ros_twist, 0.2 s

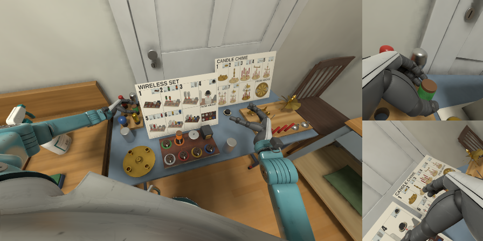R 491 -120 261, 61 79 -6, 79 -61 -6, 96, tips 15 -12 123, 21 106 124, 4 106 125. L 532 436 76, 44 -75 -49, -87 -50 -3, 43, tips 15 -18 125, 21 -76 125, 4 -76 125. Base. Camera 122 21 626, 58 17 -80, 28 -96 0

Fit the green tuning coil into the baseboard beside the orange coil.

right_twist: {linear: {x: 0.000, y: 0.000, z: 0.000}, angular: {x: 0.00, y: 0.00, z: 0.00}}
right_gripper: {position: 0.096}
right_thumb: {thumb_x: 0.000, thumb_y: 0.000, thumb_z: 0.000}
right_index: {index_x: 0.000, index_y: 0.000, index_z: 0.000}
right_middle: {middle_x: 0.000, middle_y: 0.000, middle_z: 0.000}
left_twist: {linear: {x: 0.000, y: 0.000, z: 0.000}, angular: {x: 0.00, y: 0.00, z: 0.00}}
left_gripper: {position: 0.030}
left_thumb: {thumb_x: 0.001, thumb_y: -0.044, thumb_z: 0.000}
left_index: {index_x: -0.001, index_y: 0.042, index_z: 0.000}
left_middle: {middle_x: -0.004, middle_y: 0.049, middle_z: 0.000}
cmd_vel: {linear: {x: 0.000, y: 0.000}, angular: {z: 0.00}}
